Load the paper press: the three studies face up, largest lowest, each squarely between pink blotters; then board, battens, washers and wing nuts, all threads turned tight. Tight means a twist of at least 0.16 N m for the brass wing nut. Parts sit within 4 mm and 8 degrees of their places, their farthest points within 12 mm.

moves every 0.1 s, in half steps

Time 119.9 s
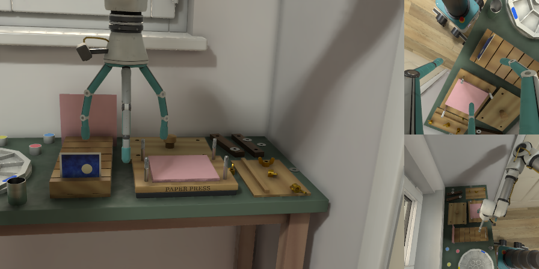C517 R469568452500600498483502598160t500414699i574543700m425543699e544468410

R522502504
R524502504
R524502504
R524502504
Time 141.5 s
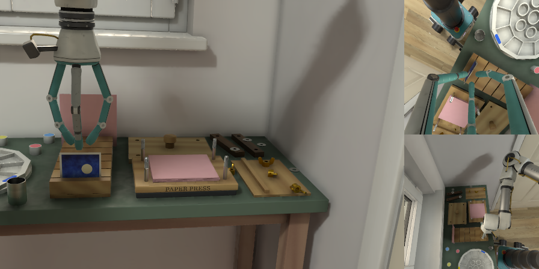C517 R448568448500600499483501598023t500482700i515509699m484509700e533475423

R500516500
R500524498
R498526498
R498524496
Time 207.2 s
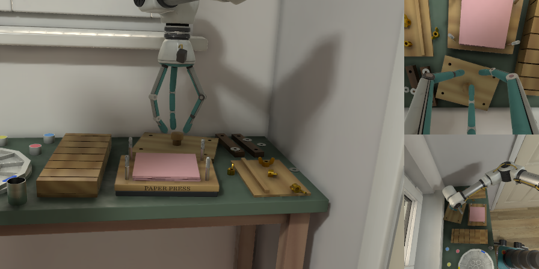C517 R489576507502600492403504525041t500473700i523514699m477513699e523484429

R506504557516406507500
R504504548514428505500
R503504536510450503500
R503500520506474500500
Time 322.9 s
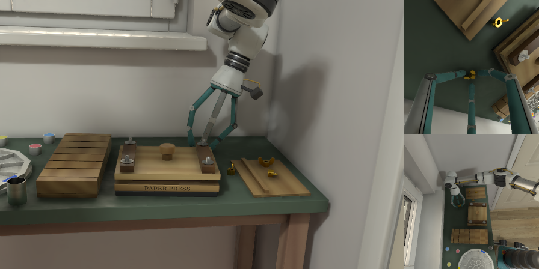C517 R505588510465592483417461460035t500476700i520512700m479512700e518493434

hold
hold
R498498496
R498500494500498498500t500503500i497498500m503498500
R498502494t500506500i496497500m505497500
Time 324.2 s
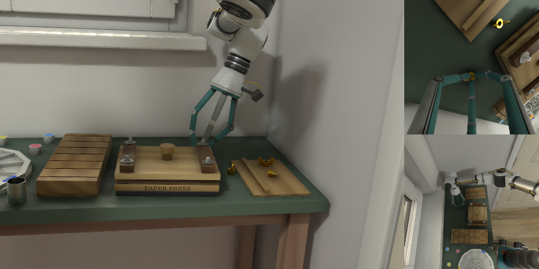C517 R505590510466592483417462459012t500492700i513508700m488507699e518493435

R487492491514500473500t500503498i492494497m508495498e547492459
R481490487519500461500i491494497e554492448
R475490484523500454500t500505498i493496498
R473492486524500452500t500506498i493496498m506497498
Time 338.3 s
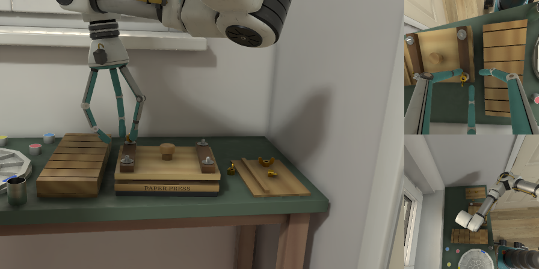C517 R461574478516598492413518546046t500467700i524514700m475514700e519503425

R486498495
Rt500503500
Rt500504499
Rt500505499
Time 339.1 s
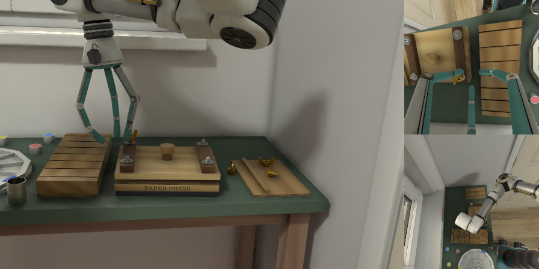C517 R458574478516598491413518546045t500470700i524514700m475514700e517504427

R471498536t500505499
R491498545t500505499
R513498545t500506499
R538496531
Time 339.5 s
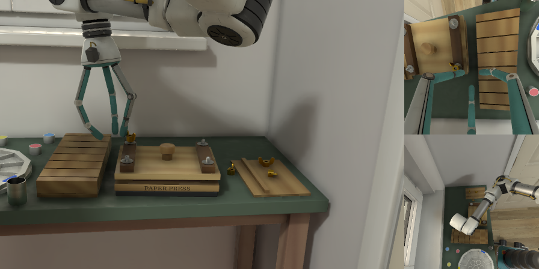C517 R457574486516598491413519546041t500475699i524514700m475514700e513504431

R549496512t500502499
R549498484t500499500
R537498461t500496501
R512498449t500493502
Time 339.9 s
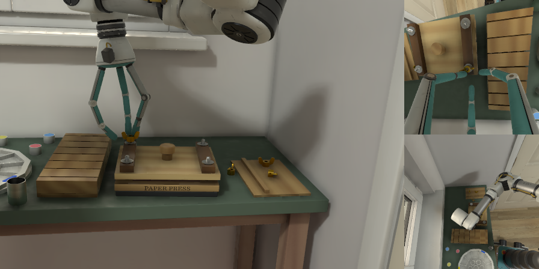C517 R464574485516598492413518546038t500480698i524514700m475514700e518502427

R488500447t500491502
R461502457t500492501
R447502478t500495501e479510512
R445498508t500498500
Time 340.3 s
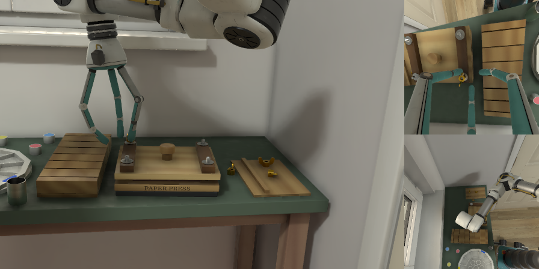C517 R459574478516598492413518546047t500467700i524514700m475514700e519504426

R457498533t500501500
R481498545t500504499
R506498549t500506499
R533498537t500507499
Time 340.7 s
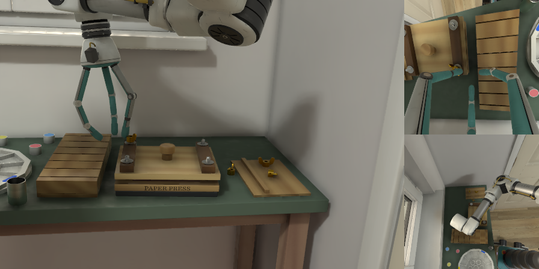C517 R456574485516598491413519547046t500468700i524514700m475514700e513504431

R549498518t500506499
R551498492t500504500
R543498465
R518498449t500496501
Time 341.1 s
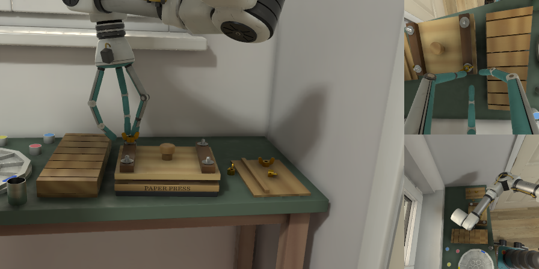C517 R464574484516598492413518547039t500479698i524514700m475514700e518502428

R494500445t500493501
R467502455t500493502
R450502474t500495501
R446498504
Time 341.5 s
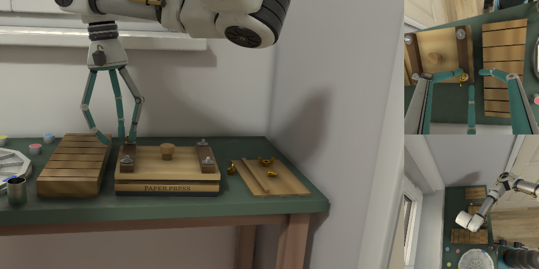C517 R460575478516598492413518546046t500468700i524514700m475514700e519503426

R454498527
R477498542t500503499
R500498548t500505499
R527498540t500507499
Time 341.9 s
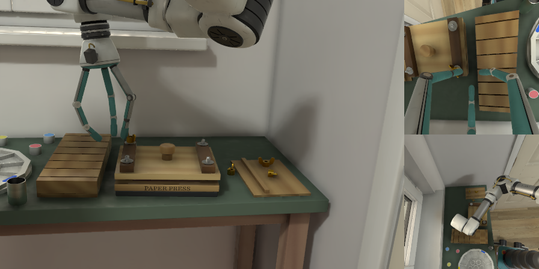C517 R456575485516598491414519547045t500470700i524514700m475514700e513504430

R546496527t500506499
R548498500t500503500
R540498479
R522498476t500496501
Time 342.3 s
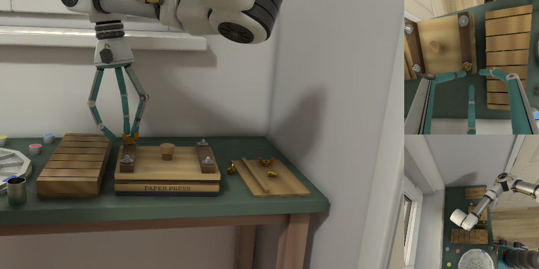C517 R463575485516598492413518546040t500477699i524514700m475514700e517502428

Rt500494501
R503486492t500493501
R501474492502498502500t500501501i497498500m503499500
R505468484505488508500t500504501i495497500m505497500
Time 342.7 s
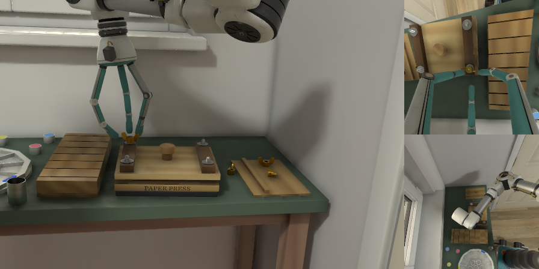C517 R464572484516598492413517546040t500474700i523513700m477514700e519502427

R512470475509476517500t500505500
R516476467510468525500i498499499m502499499
R519482465510468527500t500506498i492495498m508496498
R512486475507476519500t500501500i499499500m502499500
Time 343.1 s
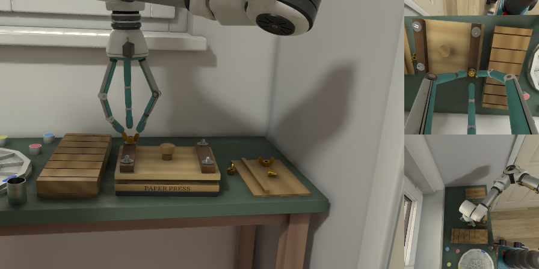C517 R467569479503600500405503530025t500481699i516509699m483510698e530497418

Rm500500501
Rt500497501
hold
hold
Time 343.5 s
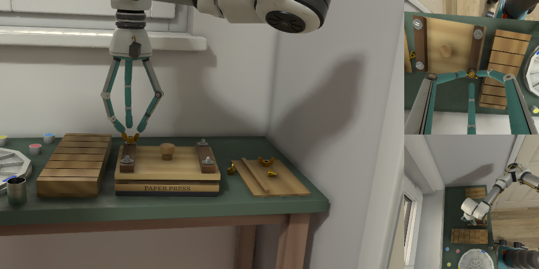C517 R467569479501600500404500527029t500479700i518510699m482511700e532496415

R498498498
R500500498500512500500t500503499i497498499m504498499
R504502494500536502500t500507498i491495497m509495497
R507508492500550502500t500502499i498499499m503498499e509502485
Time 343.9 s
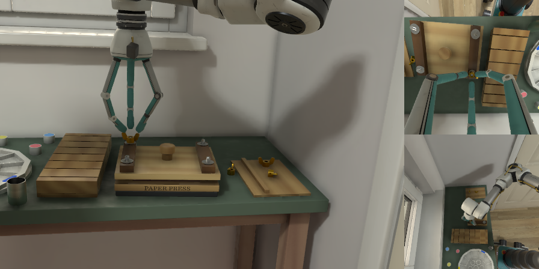C517 R467569478500600500407500538018t500483698i513507698m487508698e532497415

R509514493500548500500t500504499i494497498m505496498
R504518494500534500500t500497502i505503502m495502502
R502520496
R498514498500516500500t500497501
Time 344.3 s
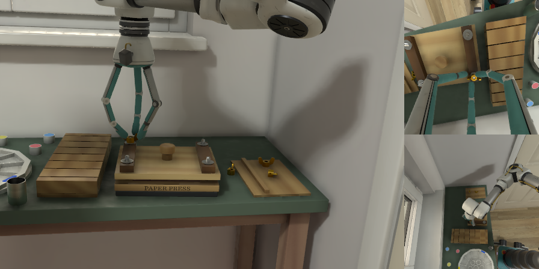C517 R469572478500600500416500555024t500481700i516509699m484509699e533498413

R498508498500528500500
R494502496500550500500t500502500i499499500m502499500
R494498494500576500500t500508498i491495497m509495497
R492498493500594500500t500502500i498499500m502499500
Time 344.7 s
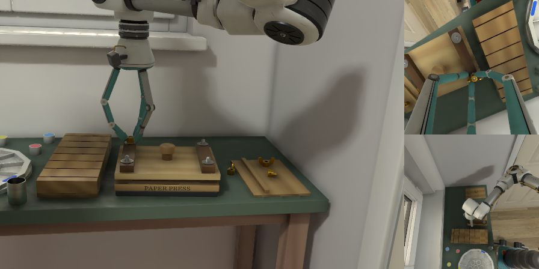C517 R468573477500600500439500579015t500486699i512507698m487507698e532500412

R492498495500604500500t500504499i495497499m506497499
R490498495500606500500t500505498i494497498m508495497
R490498495500608500500t500499500i501501501m500499500
R492498495500608500500i503503502
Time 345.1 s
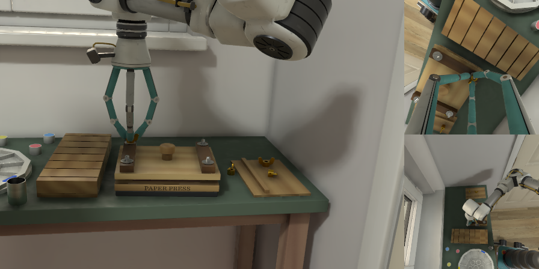C517 R467573477500600500497500600015t500487698i511504698m487510699e529505410

R492498497500606500500t500495502i504504502m499499500
R492498499498602500500i503506502m499497500e481526491
R492500501498602500500i502508502m499494500e478526492
R494500502500584500500i502510502m499492500
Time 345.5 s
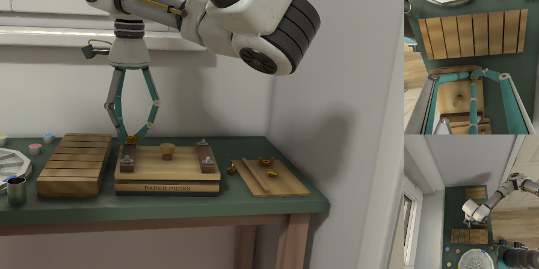C517 R466573477500600500548500588020t500484699i513500698m486514700e526510409

R496500502500552500500i503512503m500490500
Ri504514503m500489499
Ri505515503m501487498
Ri505517503m501486498
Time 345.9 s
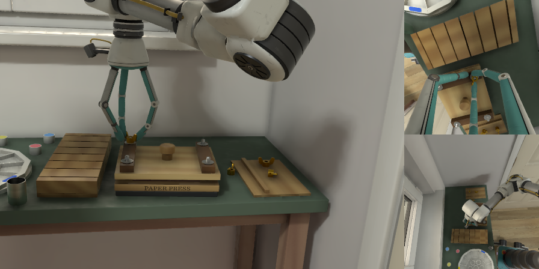C517 R465573477500600500566500575020t500484699i513499698m487516700e524512408

Ri506518503m501485498
Ri506520504m501484498
Ri506521504m501483498
R500500500500498498500i506522504m501481498
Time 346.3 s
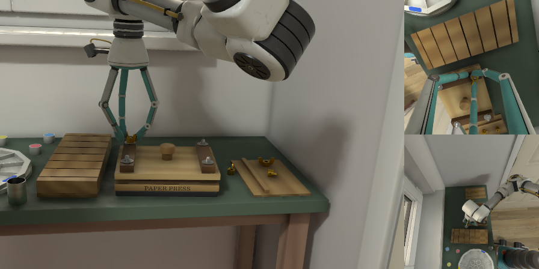C517 R465573477500600500566500575020t500484699i513500698m487515700e524512408

R500500500500496498500i506524504m501480497
R500500500500496500500i506525504m500479497
R500500498500496500500i506526503m500479496
R500500498500496500500i506527503m501478496
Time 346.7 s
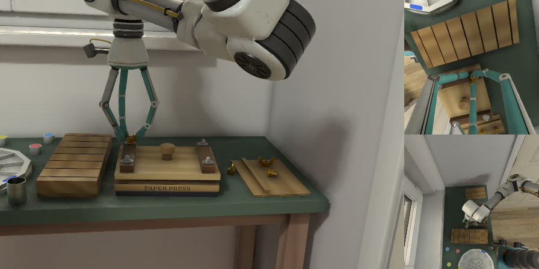C517 R466573477500600500564500577019t500484699i513502699m486513700e524512408

R500500498500496500500i506528503m501477495
R500500500500496500500i506529503m501476495
R500500500500496500500i506530503m501475495
Ri506531503
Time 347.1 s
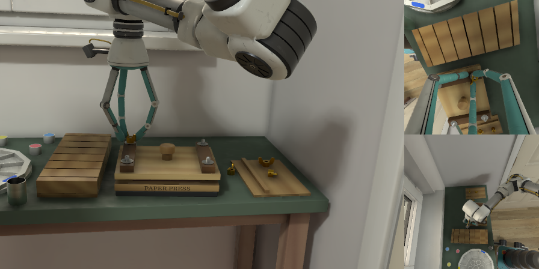C517 R466573477500600500562500579019t500484699i513502699m486512700e524512408

Ri506532502m501474494
Ri506533502m501473494
Ri506534503m502472494
Ri506535503m502471494
Ri507536503
Ri507537503m502470493
R500500500500506500500i507538503m502469493
R500500500500512500500i507539502m503468492
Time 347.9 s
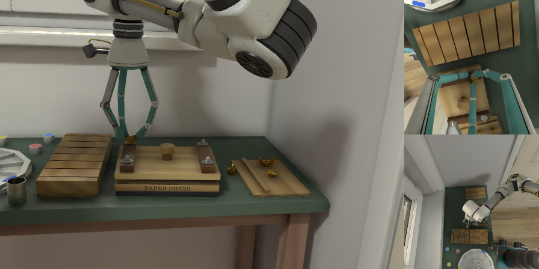C517 R465573477500600500561500579019t500484699i513503699m486512700e525512408

R500500500498520500500i507540502m503467492
R498500502498524500500i507542502
R498500502498522500500i507543502m503465491
R500500500500516500500m503464491
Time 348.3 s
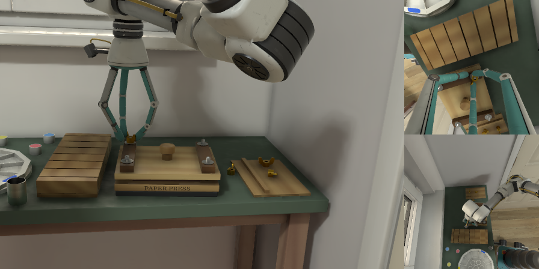C517 R465573477500600500569500573020t500484699i514501698m486514700e524513408

Ri508545503m503462491
Ri508545503m502461491
Ri509545503m503461490
hold
Ri510546503
Rm503460490
Ri511547504m504460490
Ri512547504
Rt500497500i515549503m501462490
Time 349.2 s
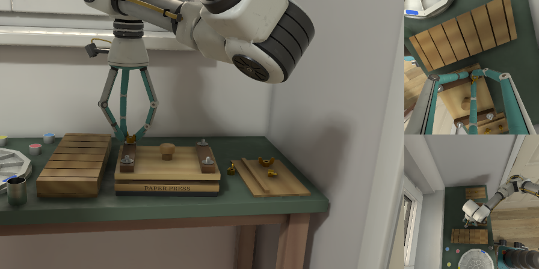C517 R466573477500600500570500571020t500484699i515500699m488514700e524513407

R498500500500492500500i516549502
R500500500500474500500i517550502m500462490
R502500500500442500500i518550502m500463490
R502498500498416500500i518551502m499463490
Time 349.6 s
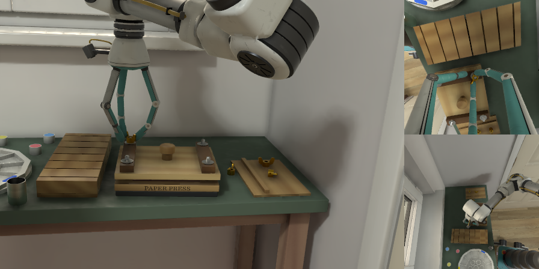C517 R466573477500600501553499585034t500481699i525523703m486508699e525511408

R504490500498410498500i517549501
R501478488498418500500t500496500i498488499m498475492
R517458483i489466499m496478493
R543446491500480500500i488465498m496505501
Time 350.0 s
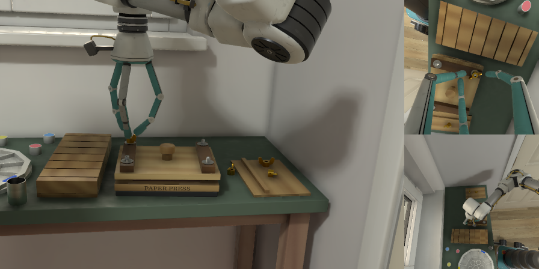C517 R469569477500600500515500599045t500477699i525525701m482477691e529506409

R582452498500506500500i492480498m495524508
R610464498498520500500m497527508
R631478494500528500500m498518505
R639488494500530500500m502512502e563434438
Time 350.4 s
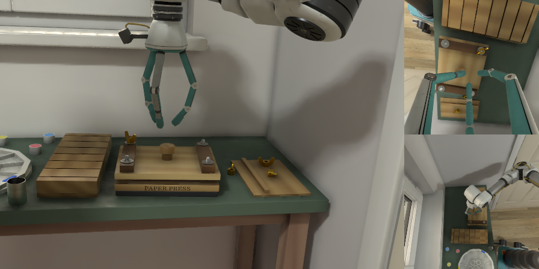C517 R488564476500600500526500597033t500477699i520512699m478506699e538497403

R639496496500532500500e557434440
R639496496500532500500
R639498494500532500500m500501500
R639498494500532498500
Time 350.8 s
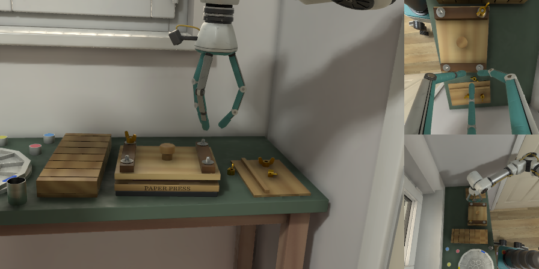C517 R512564476499600500543500590033t500477699i520512699m480512700e547486393

R635506496500532498500
R625518497500530498500
R607544496500524500500
R585564496500516500500
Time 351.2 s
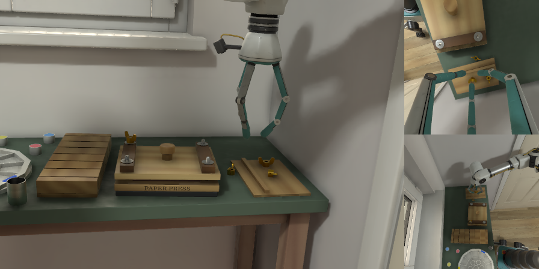C517 R533568476499600499558501582033t500477699i520512699m480512700e551480387

R567578495500512498500
R552578496502508498500
R536564497502506498500
R524544496
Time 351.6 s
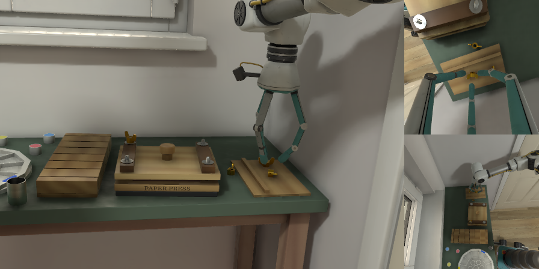C517 R542581476499600500562501579033t500477699i520512699m480512700e549484387

R512522499500502498500
hold
hold
hold
R496496498
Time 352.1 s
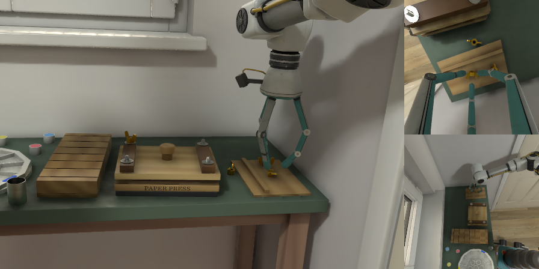C517 R543584476500600500562500578033t500477699i520512699m480512700e549486387

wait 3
R498496498
hold
hold
R498504500500504500500
R500512500500506500500
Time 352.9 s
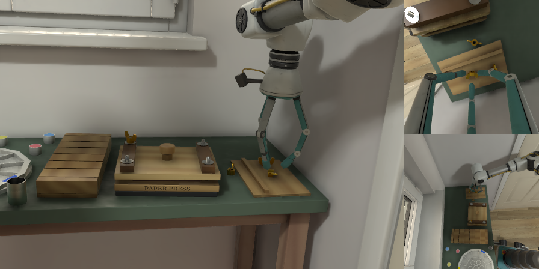C517 R543584476500600500563500578033t500477699i520512699m480512700e549486387

R500522500502508500500
R500528500502506500500
R500526500
R500518498500502500500t500502500i498499500m503498500
